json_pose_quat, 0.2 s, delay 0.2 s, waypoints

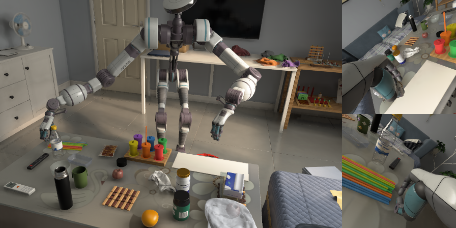R 499 -901 21, 7 -2 -100, 96 -26 7, 0, tips 24 44 133, 27 72 136, 9 54 93. L 799 209 219, 0 0 -100, -77 64 0, 21, tips 21 -37 153, 30 -79 155, 6 -79 155. Camera 2145 -167 967, -91 7 -41, 6 100 3
{"right": {"position": [0.499, -0.901, 0.021], "rotation": [0.030, 0.793, 0.609, 0.023], "gripper": 0.000, "thumb": [0.024, 0.044, 0.133], "index": [0.027, 0.072, 0.136], "middle": [0.009, 0.054, 0.093]}, "left": {"position": [0.799, 0.209, 0.219], "rotation": [0.001, 0.422, -0.906, 0.002], "gripper": 0.021, "thumb": [0.021, -0.037, 0.153], "index": [0.030, -0.079, 0.155], "middle": [0.006, -0.079, 0.155]}}

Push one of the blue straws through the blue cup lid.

{"right": {"position": [0.487, -0.892, 0.007], "rotation": [0.030, 0.792, 0.609, 0.023]}, "left": {"position": [0.799, 0.210, 0.219], "gripper": 0.022}}
